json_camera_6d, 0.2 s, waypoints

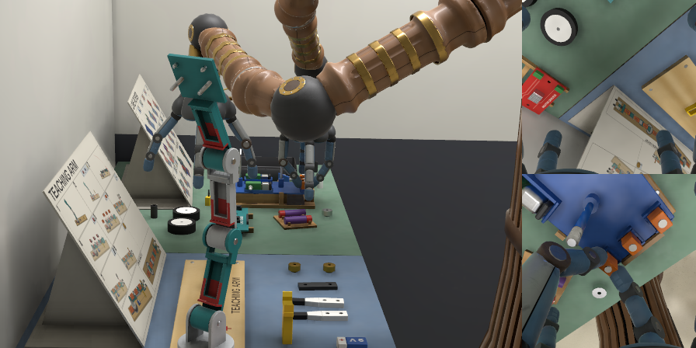R 110 17 2152, -4 96 27, 100 3 3, 12, tips 0 -16 178, 115 0 177, 0 15 178, -116 0 177. L -128 -14 1844, -7 97 25, 100 7 4, 195, tips 0 110 179, 110 0 179, 0 -110 179, -110 0 179. Base. Camera 652, 2 -96 -27
{"right": {"position": [0.110, 0.017, 2.152], "rotation": [-0.018, -0.267, 0.964, 0.999, 0.029, 0.027], "gripper": 0.012, "thumb": [0.000, -0.016, 0.178], "index": [0.115, 0.000, 0.177], "middle": [0.000, 0.015, 0.178], "ring": [-0.116, 0.000, 0.177]}, "left": {"position": [-0.128, -0.014, 1.844], "rotation": [-0.024, -0.248, 0.968, 0.997, 0.065, 0.041], "gripper": 0.195, "thumb": [0.000, 0.110, 0.179], "index": [0.110, 0.000, 0.179], "middle": [0.000, -0.110, 0.179], "ring": [-0.110, 0.000, 0.179]}, "base": [0.000, 0.000, 0.000]}

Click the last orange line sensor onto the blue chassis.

{"right": {"position": [0.110, 0.018, 2.153], "rotation": [-0.018, -0.267, 0.964, 0.999, 0.030, 0.027], "gripper": 0.000, "thumb": [0.000, 0.003, 0.166], "index": [0.115, 0.000, 0.177], "middle": [0.000, -0.012, 0.161], "ring": [-0.116, 0.000, 0.177]}, "left": {"position": [-0.128, -0.014, 1.844], "rotation": [-0.024, -0.249, 0.968, 0.997, 0.065, 0.041], "gripper": 0.195, "thumb": [0.000, 0.110, 0.179], "index": [0.110, 0.000, 0.179], "middle": [0.000, -0.110, 0.179], "ring": [-0.110, 0.000, 0.179]}, "base": [0.000, 0.000, 0.000]}
